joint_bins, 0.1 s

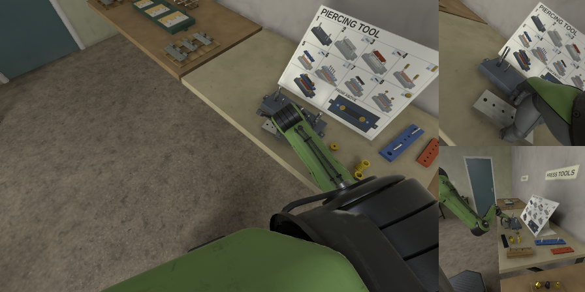R joints -2 34 107 -87 66, 439 -413 24, 1 -2 -100, 52 -85 2, 61, tips 15 8 125, 24 86 126, 7 82 125, -10 40 66. Torso joints 769. Base. Camera 111 -22 658, 48 -19 -86, -37 -93 0

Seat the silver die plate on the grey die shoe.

128 128 128 128 128 138 128 128 128 128 128 128 128 128 128 128 128 128 128 128 128 128
